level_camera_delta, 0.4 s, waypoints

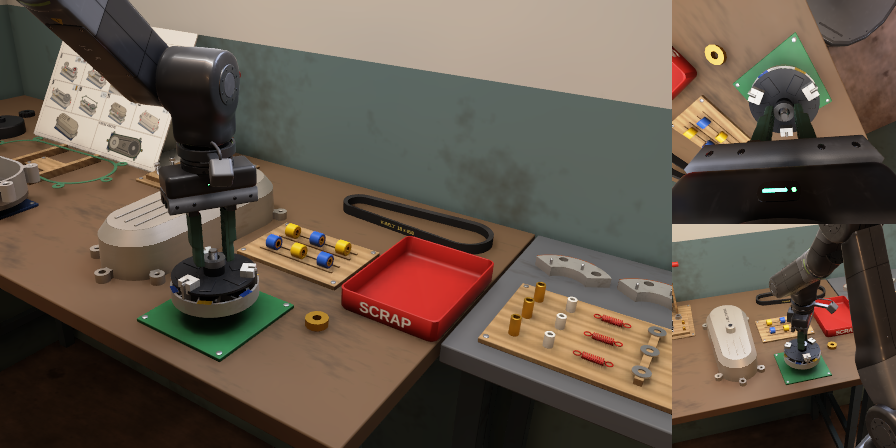R -150 401 739, 0 100 0, -90 0 -44, 28. Camera 497, 1 43 90, 100 -2 0

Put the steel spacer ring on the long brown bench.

R534463490500501500490
